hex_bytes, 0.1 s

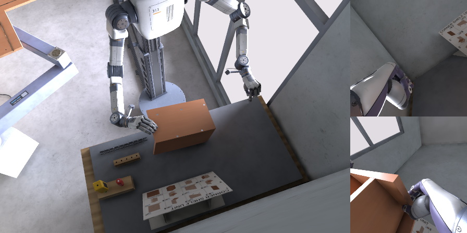R -107 1157 480, 87 29 -40, 31 -95 -3, 10, tips 16 32 124, 20 57 124, 4 57 125, -12 57 121, -28 55 109. L 439 1197 676, 20 77 -61, -24 64 73, 0, tips 21 -44 80, 18 -45 124, 6 -44 74, -10 -40 66, -23 -38 59. Base. Camera 1412, 0 90 43, 100 0 0

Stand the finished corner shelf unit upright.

85A90684588B7E0786FFF800800800800800800800800800800800800800800800800800800800800800FFF800800800800800800800800800800800800800800800800800800
